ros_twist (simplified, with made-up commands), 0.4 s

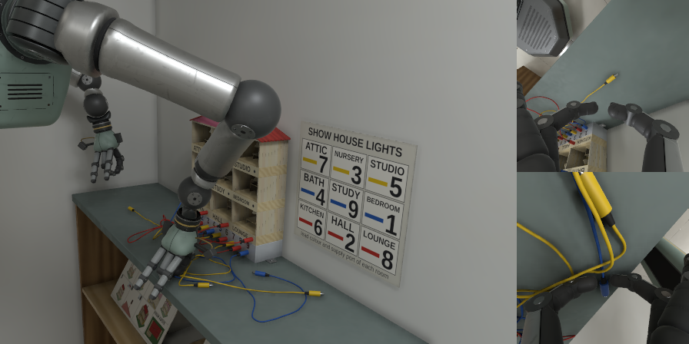R 343 -134 0, -13 22 -97, -91 -41 3, 15, tips 0 -16 128, 23 103 129, 0 16 130, -23 102 129. L 427 388 130, 16 -21 -96, 75 66 -1, 12, tips 0 16 129, 23 -102 129, 0 -14 131, -23 -103 129. Base. Camera -169 -1054 542, 62 74 -25, 77 -63 4

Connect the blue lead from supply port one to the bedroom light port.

right_twist: {linear: {x: 0.000, y: 0.000, z: 0.000}, angular: {x: 0.00, y: 0.00, z: 0.00}}
right_gripper: {position: 0.004}
right_thumb: {thumb_x: 0.000, thumb_y: 0.014, thumb_z: 0.000}
right_index: {index_x: 0.000, index_y: 0.000, index_z: 0.000}
right_middle: {middle_x: 0.000, middle_y: -0.017, middle_z: 0.000}
right_ring: {ring_x: 0.000, ring_y: 0.000, ring_z: 0.000}
left_twist: {linear: {x: 0.000, y: 0.001, z: 0.000}, angular: {x: 0.00, y: 0.00, z: 0.00}}
left_gripper: {position: 0.012}
left_thumb: {thumb_x: 0.000, thumb_y: 0.000, thumb_z: 0.000}
left_index: {index_x: 0.000, index_y: 0.000, index_z: 0.000}
left_middle: {middle_x: 0.000, middle_y: 0.000, middle_z: 0.000}
left_ring: {ring_x: 0.000, ring_y: 0.000, ring_z: 0.000}
cmd_vel: {linear: {x: 0.000, y: 0.000}, angular: {z: 0.000}}
